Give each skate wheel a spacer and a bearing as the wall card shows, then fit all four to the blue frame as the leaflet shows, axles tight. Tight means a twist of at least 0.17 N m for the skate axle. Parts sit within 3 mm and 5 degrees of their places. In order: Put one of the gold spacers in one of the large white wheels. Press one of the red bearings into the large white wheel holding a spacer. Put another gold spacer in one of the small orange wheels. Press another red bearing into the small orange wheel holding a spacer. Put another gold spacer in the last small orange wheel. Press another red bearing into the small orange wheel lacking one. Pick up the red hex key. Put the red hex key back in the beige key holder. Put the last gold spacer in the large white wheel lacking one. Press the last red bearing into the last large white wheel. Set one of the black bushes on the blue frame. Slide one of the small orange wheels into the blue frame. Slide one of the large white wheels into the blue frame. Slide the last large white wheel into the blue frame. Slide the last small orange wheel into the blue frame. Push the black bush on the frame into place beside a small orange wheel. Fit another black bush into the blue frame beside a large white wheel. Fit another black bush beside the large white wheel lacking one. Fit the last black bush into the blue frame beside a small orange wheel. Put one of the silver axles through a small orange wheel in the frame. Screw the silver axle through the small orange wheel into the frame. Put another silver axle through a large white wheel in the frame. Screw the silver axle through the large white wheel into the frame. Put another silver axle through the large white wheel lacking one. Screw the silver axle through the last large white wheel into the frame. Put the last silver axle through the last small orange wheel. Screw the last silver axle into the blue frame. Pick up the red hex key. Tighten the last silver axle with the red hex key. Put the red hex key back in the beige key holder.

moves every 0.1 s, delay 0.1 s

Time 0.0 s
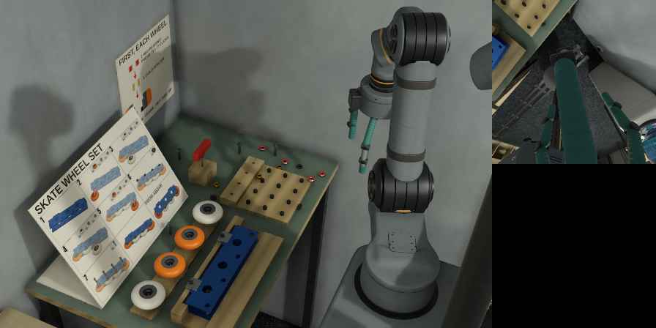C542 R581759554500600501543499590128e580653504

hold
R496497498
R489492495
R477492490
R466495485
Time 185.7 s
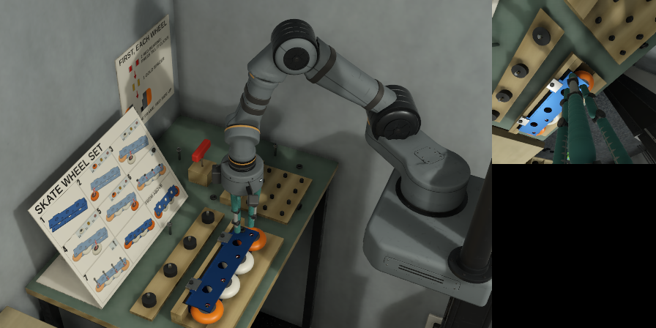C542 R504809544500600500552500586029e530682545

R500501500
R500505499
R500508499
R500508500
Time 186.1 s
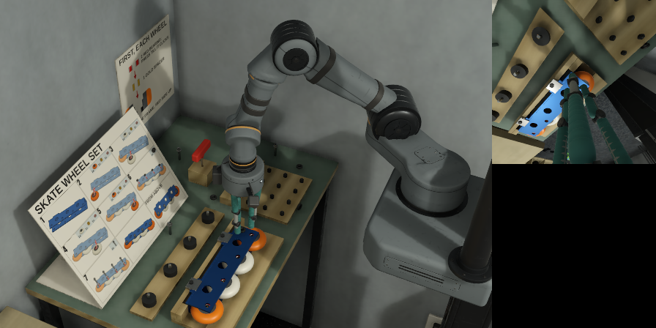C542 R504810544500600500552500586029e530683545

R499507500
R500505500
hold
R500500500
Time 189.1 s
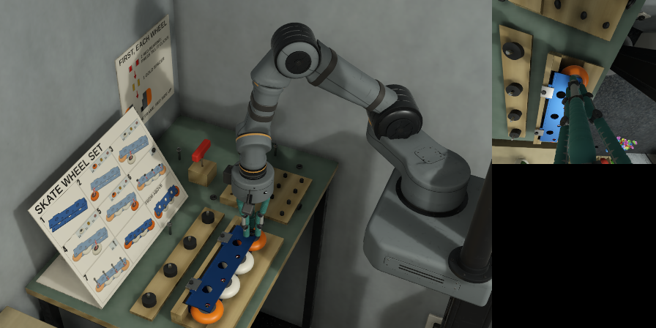C542 R510812541500600500582500557017e530683542

R499502500
hold
R500501500
R500502500
R500503500
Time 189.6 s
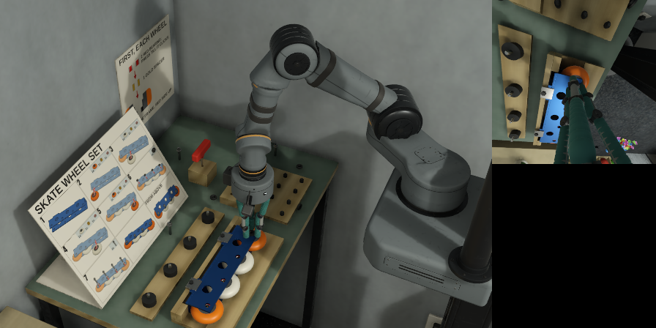C542 R510813541500600500582500557017e530684542

hold
R500501500
hold
hold
R500501500500500500510
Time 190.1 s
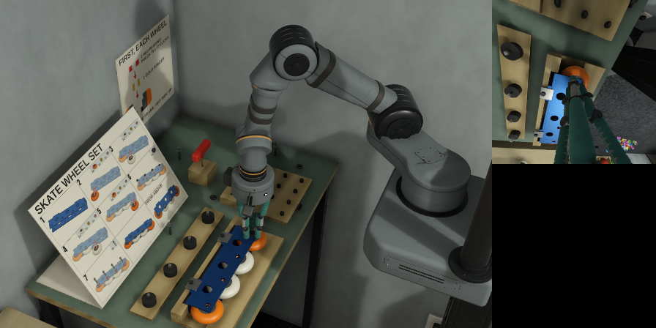C542 R510814541500600500582500557017e529684542

R500501500500500500509
hold
hold
R499502500
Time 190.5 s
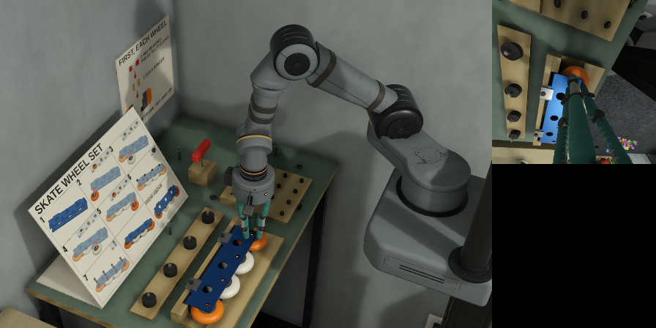C542 R510814541499600500582500557026e530684542

Re491499498
Re483496496
Re484497496
Re484498495
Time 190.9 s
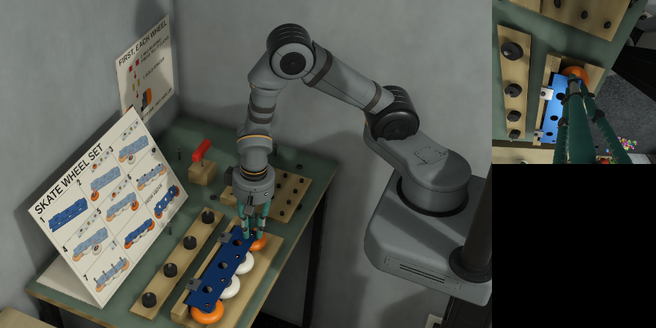C542 R510814541499600500582501557026e526683542

Re484498496
hold
Re492500498
hold
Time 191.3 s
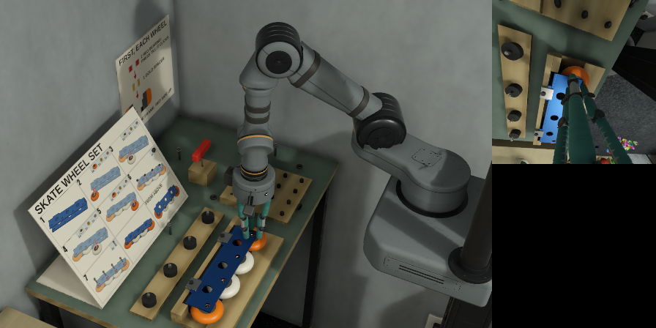C542 R510814541499600500582501557026e521682541

hold
hold
hold
hold
hold
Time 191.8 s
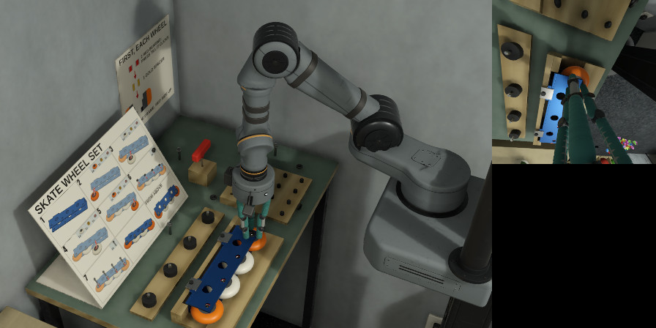C542 R510814541499600500582501557026e520682540

hold
R500499500500500499504e496499499
R500492501e498491499
R501485502500501500500e502485499
R508487508500502502500e514488508
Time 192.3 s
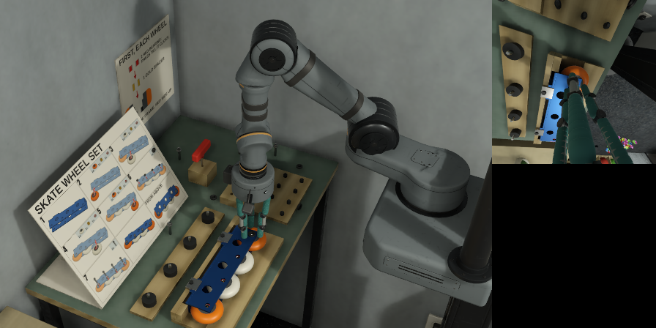C542 R510811541499600500582500557030e519680540

R514494512499503502500e523495515
R517497517498503503500e526497520
R521500520498504503500e531501524
R525503522498505503500e536504528
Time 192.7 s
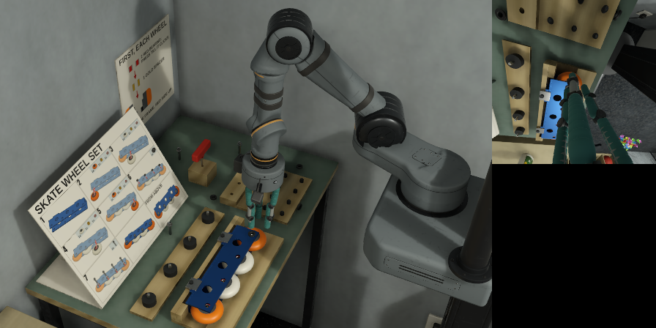C542 R516809547496600499584504554030e527677545

R529506524497505504500e539509531
R533508528496505505500
R534508530496505505500
R534507531496505504500e543508535
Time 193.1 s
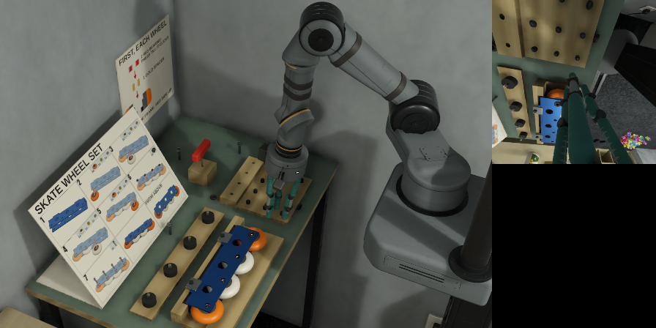C542 R528811558489599496588512547030e544679558

R533508530496506504500e539509535
R531508527496506505500
R526508523496506505500
R517509516496505504500
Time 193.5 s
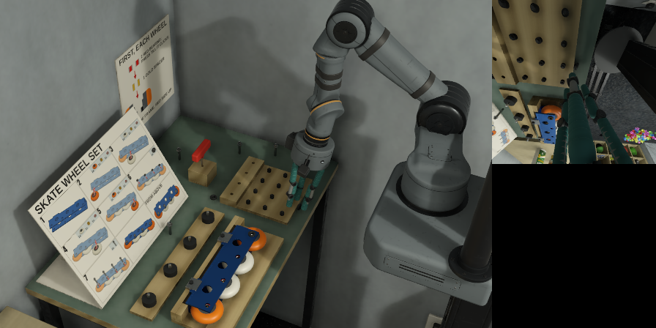C542 R542814570482598491590520539030e561683572

R510509509497505504500
R503506504
hold
R500500500500501500500
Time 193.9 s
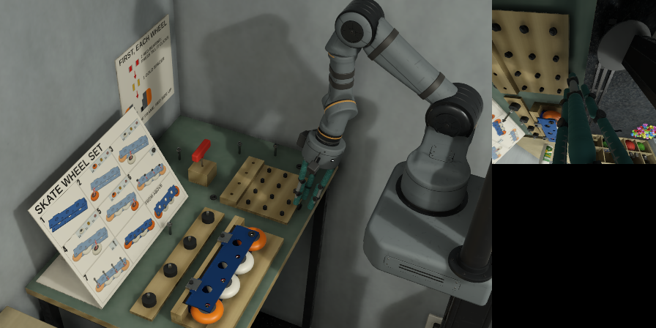C542 R546817574476597489591526533030e568687579

hold
R500500500
R500500500
R500504500
R500509500
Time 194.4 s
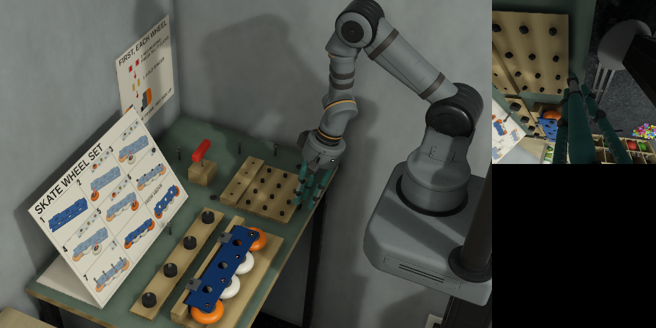C542 R546817574476597489591526532030e568687579

R500511501
R500509501
R499507500
R500505500
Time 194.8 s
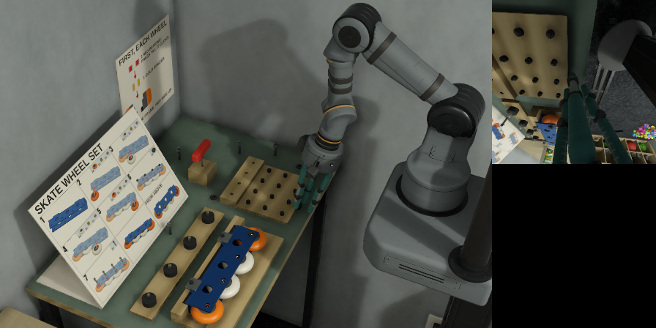C542 R545821574476597489591526532030e567691580

R500504500
hold
R500501500
hold
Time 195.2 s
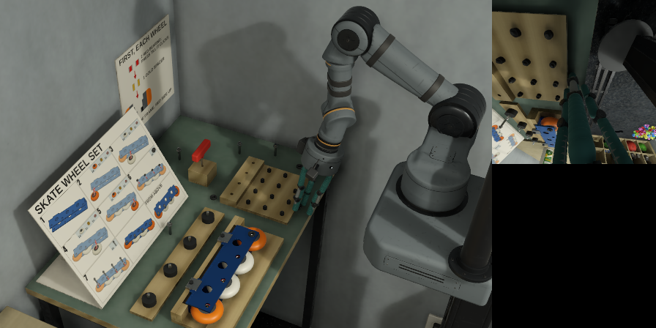C542 R545823574476597489591526532030e567693580

R500500500500500500489
hold
hold
hold
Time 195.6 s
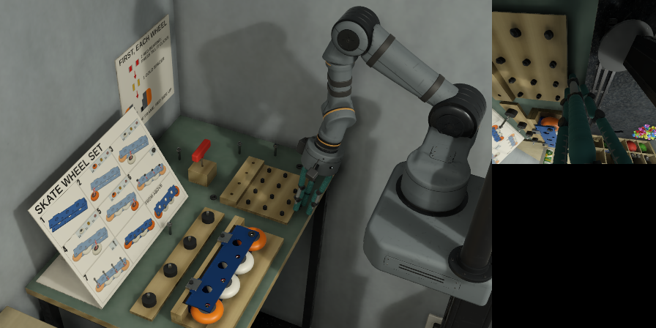C542 R545823574476597489591526532023e567693580

hold
hold
R500496500500500499496
R500487500501501498500
R497475497503503495500
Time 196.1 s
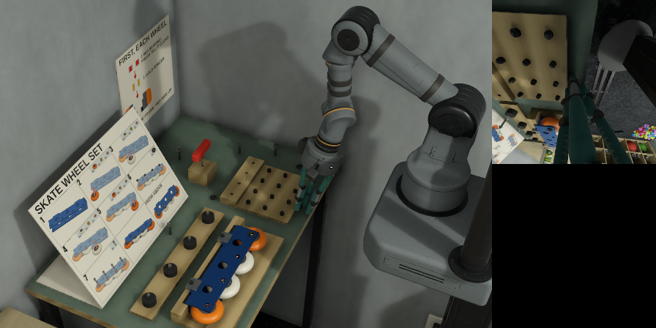C542 R545823574477597489591526532022e567692580

R493464492506506491500
R484463484508508488500
R474470474509509488500
R467480467509508488500
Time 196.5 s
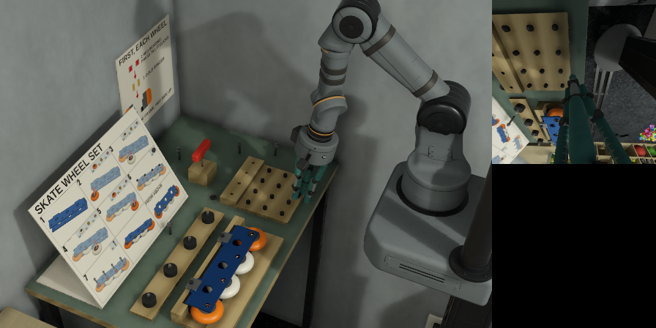C542 R542809571486599498596514526022e562678569

R466488464507508489500
R470493468501507490500
R477496476494505492500
R481498481488504495500
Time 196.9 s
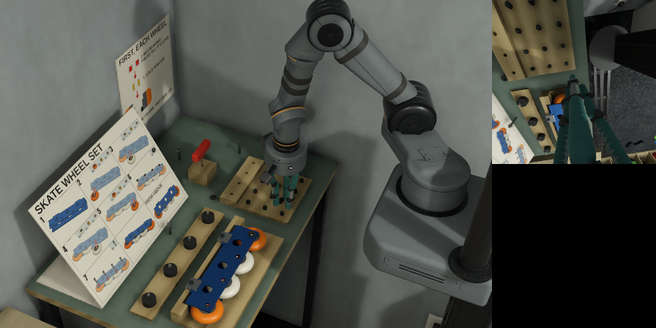C542 R529803556503600506599496515022e545673552

R482498482485505495500
R480498480483505495500
R477499478482505494500
R476499478482506493500
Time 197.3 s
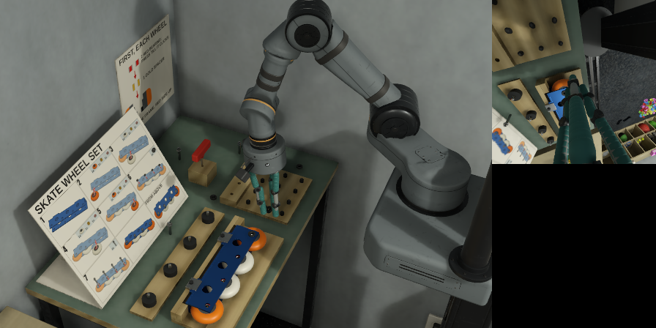C542 R521802548512598486599489509022e536676555

R477498479482506493500
R478498480483505493500
R478499480483505492500
R478501480483505492500
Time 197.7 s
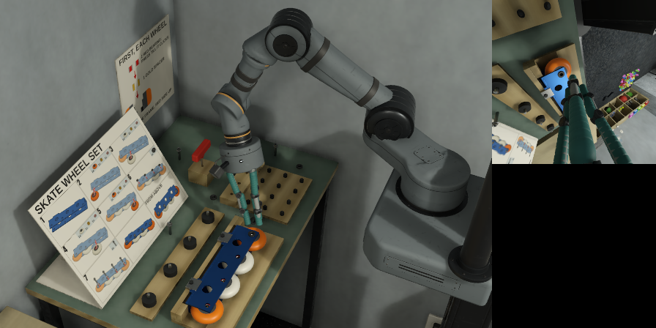C542 R512801540520591463598481506022e527686560

R478503480484505492500
R479506481484505491500
R481511482484505491500
R482517484484505491500
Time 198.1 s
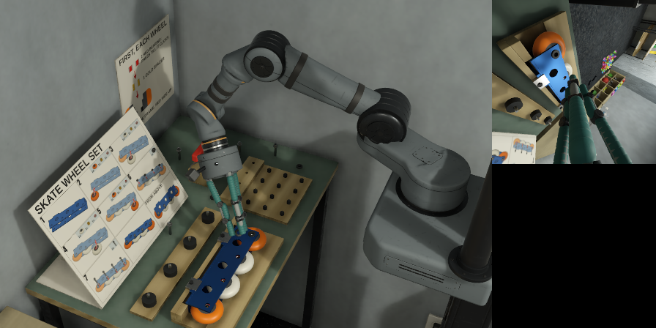C542 R501801530529573438595468506022e516702564

R488520490488504493500
R496520497492503495500
R500513500
hold
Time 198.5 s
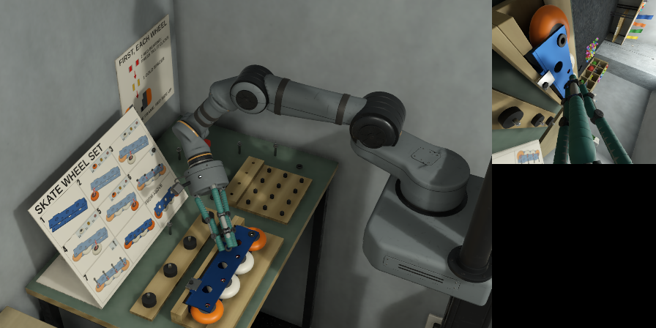C542 R495809525533557425591459508022e511725566

hold
R501500500500500500500
hold
hold
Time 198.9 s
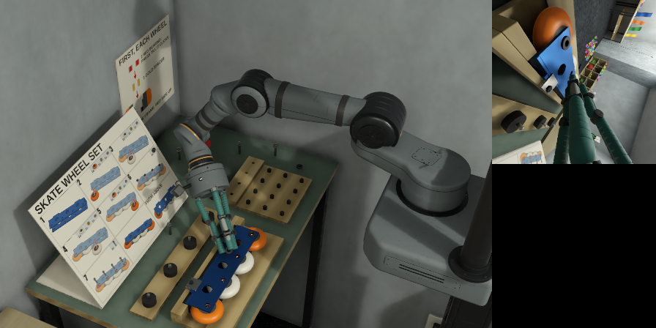C542 R496810525532556424591459508022e511727566

R500502501
R500503500
R500503500
R500502500500500500510
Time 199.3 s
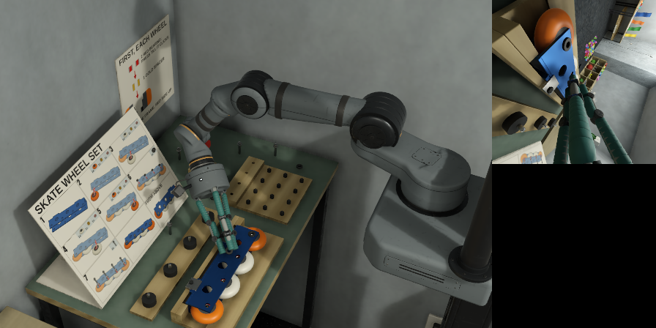C542 R496811525532556424591459508022e511728566

R500501500500500500507
hold
hold
hold
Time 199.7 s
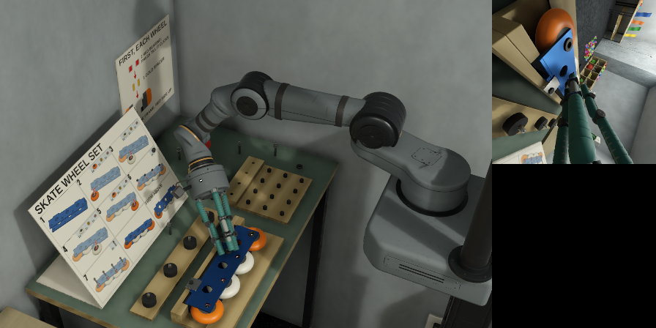C542 R496811525532556424591459508029e511728566

R500499500
R500496500
R500490500501499501500
R500485501503499502500
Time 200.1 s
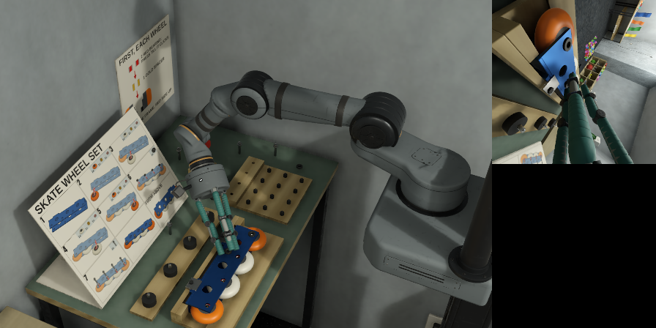C542 R496810525532556424591459508029e511727566

R500487501506498505500
R501492501510497508500
R501496499512496509500
R501497498513496510500
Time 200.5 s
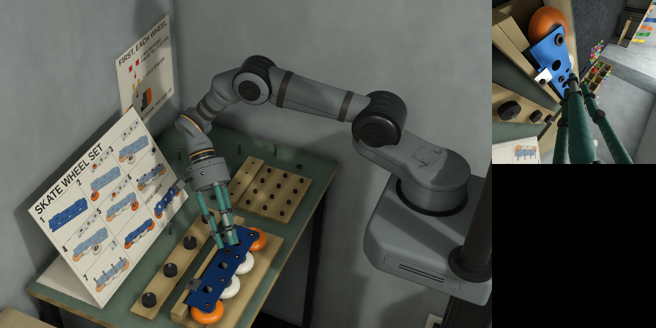C542 R496806526530565430593465507029e512714564

R500499497513495510500e511468482
R501501498513495509500
R502503498513495509500
R501504498514495509500
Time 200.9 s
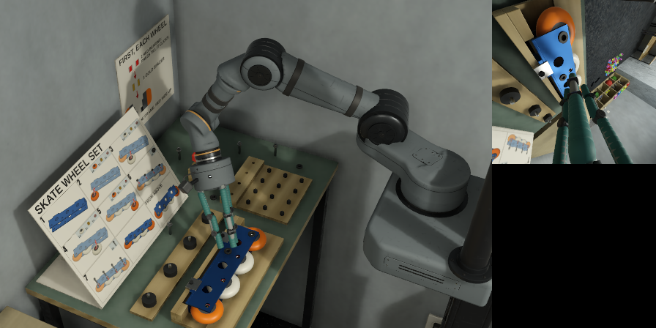C542 R496805524523581446597478508029e516700557

R500504499514494508500
R500504500514494508500
R500504501514494508500
R500504501514494508500
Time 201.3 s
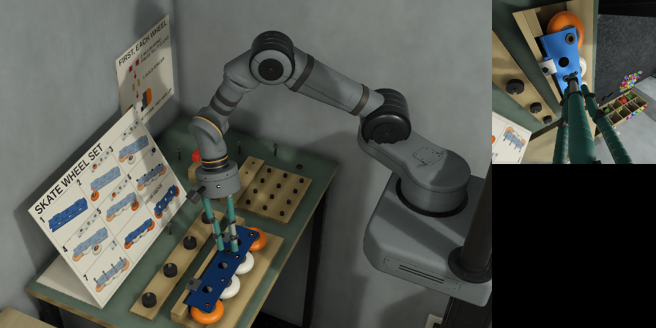C542 R496807524515593466599489512029e520690547

R499503501514494507500
R499503501514494507500
R499502502515494507500
R499501502514495506500
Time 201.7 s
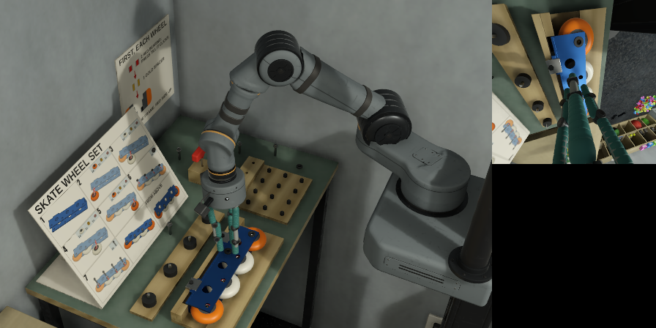C542 R496809525506599487598497519029e522685537

R499501501509496504500
hold
hold
hold
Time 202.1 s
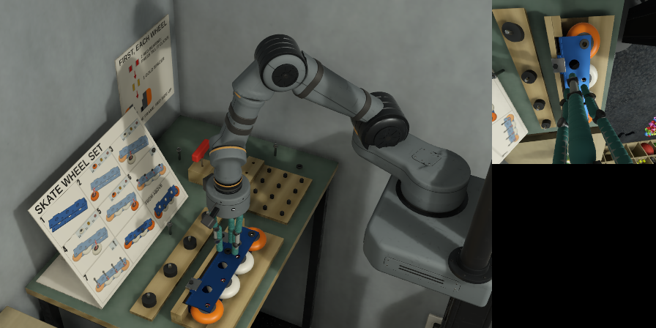C542 R496809525500600500597500524029e522683530

hold
hold
R499504500501501500500
R499508500501502500500
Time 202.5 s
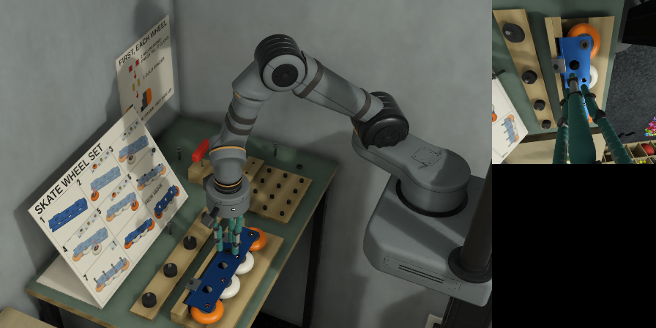C542 R496809525500600500597500524029e522683530

R499509499500503500500
R499507499
R500504500500502500500
R500502500500502500500
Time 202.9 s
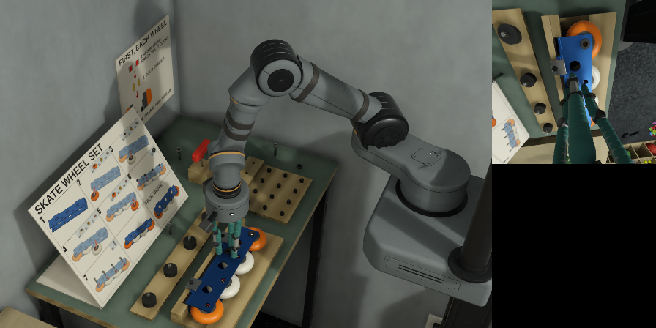C542 R495812525500600501598500521029e520685529

R500501500
R500500500500501500500
R500500500500501500471
R500500500500500500500
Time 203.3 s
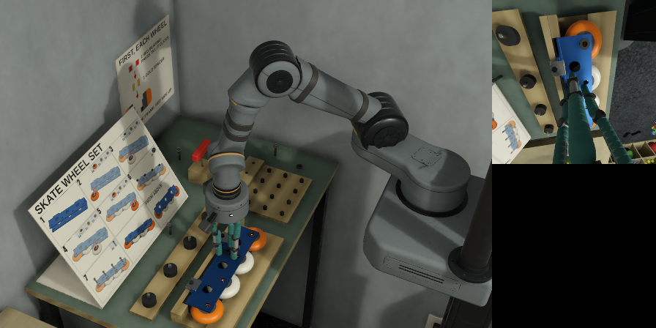C542 R495813525500600501598500519029e520686529

hold
hold
hold
hold
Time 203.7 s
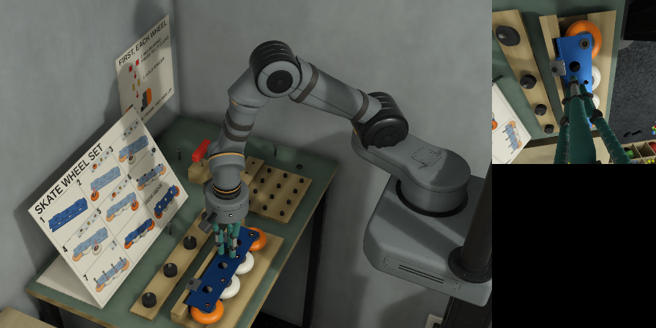C542 R495813525500600501598500519018e520686529

hold
hold
R500499500500499500500
R501495500500495500500
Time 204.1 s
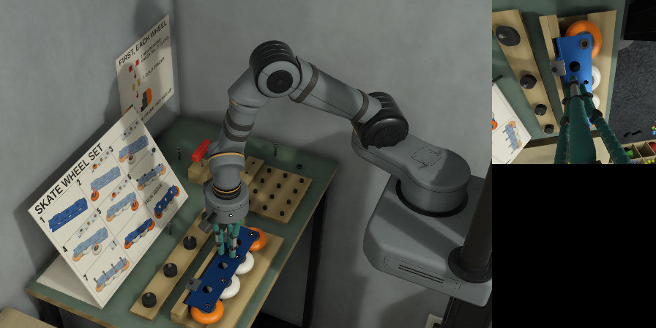C542 R495813525500600501598500519017e520686529

R503491499500491500500
R508490497500487500500
R512493495500485499500
R512498494500485499500
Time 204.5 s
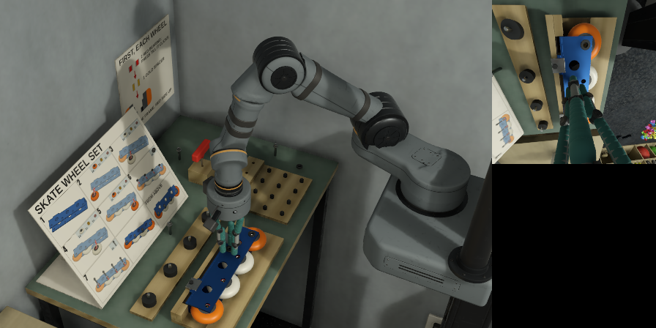C542 R497810524500600501595500531017e522683529

R510503495500485500500
R507506497500486500500
R504507498499488499500
R501504500499493499500
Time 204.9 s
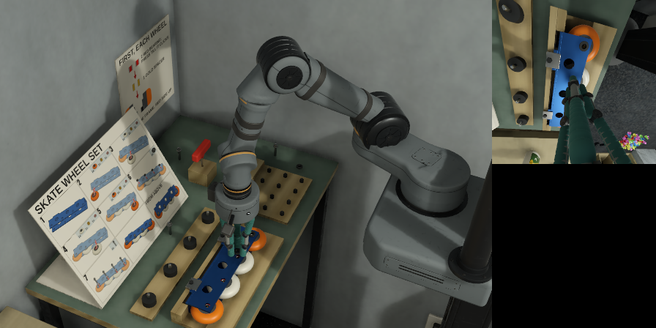C542 R501810522500600501586500552017e523682527

hold
R500500500
R500500500500500501500
hold
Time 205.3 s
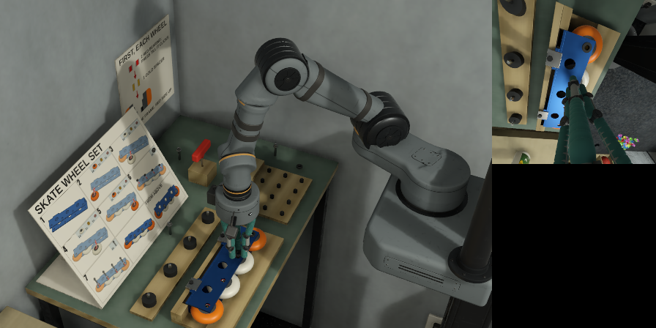C542 R502811522500600500582500557017e523683527

R500500500
hold
R500502500
R500504500
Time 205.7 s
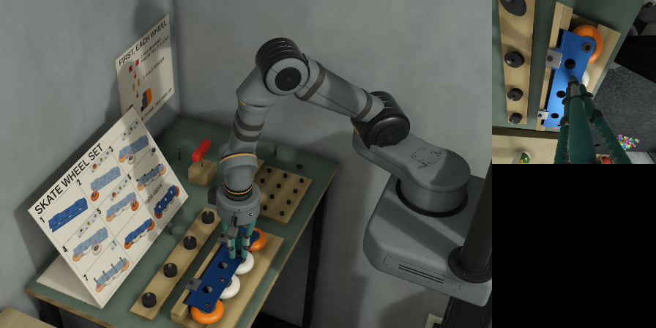C542 R502812522500600500582500557017e523683527

hold
R499502500
R500502500
hold
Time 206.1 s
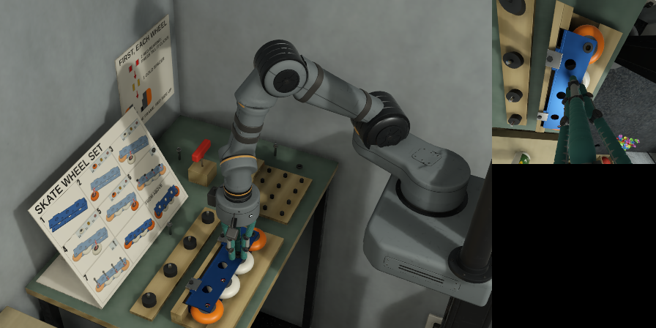C542 R501813522500600500582500557017e522684527

R500502500
R500502500
R500502500
R500502500
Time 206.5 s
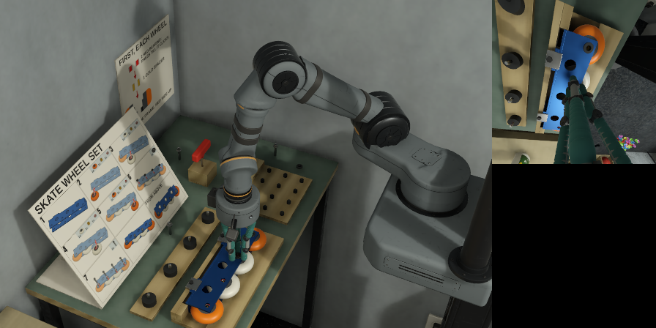C542 R501814522500600500582500557017e522685527

hold
hold
R500502500501500499510
R500502500501500499509
